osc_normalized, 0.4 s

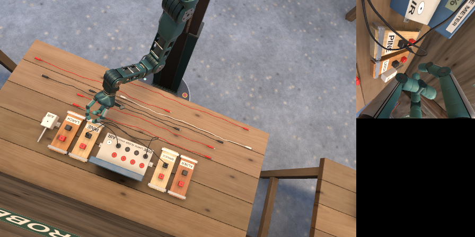R 548 -213 137, 87 -24 -44, 43 -6 90, 24, tips 0 30 107, 14 8 152, -14 8 152. Base. Camera 728 119 1194, -31 5 -95, -34 93 16

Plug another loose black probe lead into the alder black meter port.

[-0.287, -0.395, 0.108, -0.703, 0.139, 0.096, 0.67, 0.000, 0.000, 0.000, 0.000, 0.000, 0.000, 0.000, 0.000, 0.000, 0.000, 0.000, 0.000]
